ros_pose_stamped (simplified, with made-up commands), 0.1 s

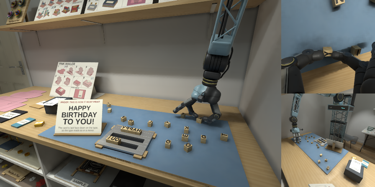R 683 -292 30, 7 12 -99, 46 88 14, 17, tips 0 -22 157, 30 115 165, 0 18 160, -30 116 164. Camera 16 -167 374, 92 22 -31, 23 -97 -3
pose: {position: {x: 0.6830, y: -0.2924, z: 0.0297}, orientation: {x: 0.241, y: 0.968, z: 0.067, w: 0.017}}
gripper: {position: 0.0171}
thumb: {thumb_x: 0.0000, thumb_y: -0.0223, thumb_z: 0.1573}
index: {index_x: 0.0303, index_y: 0.1153, index_z: 0.1648}
middle: {middle_x: 0.0000, middle_y: 0.0181, middle_z: 0.1596}
ring: {ring_x: -0.0303, ring_y: 0.1162, ring_z: 0.1642}

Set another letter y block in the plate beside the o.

pose: {position: {x: 0.6822, y: -0.2918, z: 0.0406}, orientation: {x: 0.239, y: 0.969, z: 0.067, w: 0.017}}
gripper: {position: 0.0138}
thumb: {thumb_x: 0.0000, thumb_y: -0.0212, thumb_z: 0.1567}
index: {index_x: 0.0303, index_y: 0.1144, index_z: 0.1654}
middle: {middle_x: 0.0000, middle_y: 0.0155, middle_z: 0.1588}
ring: {ring_x: -0.0303, ring_y: 0.1155, ring_z: 0.1647}
